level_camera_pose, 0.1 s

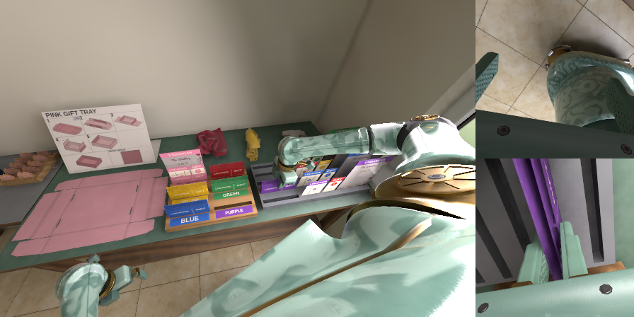R 178 574 371, 0 100 0, 18 0 -98, 13. L -383 698 35, 0 100 0, 85 0 53, 110. Base. Head -32 48. Camera 1434, 0 74 67, 100 0 0
R545644343500600500518500402013 L404675259500600500585500553110 B500500500 E500500

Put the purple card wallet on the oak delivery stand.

R545643343500600500518500402010
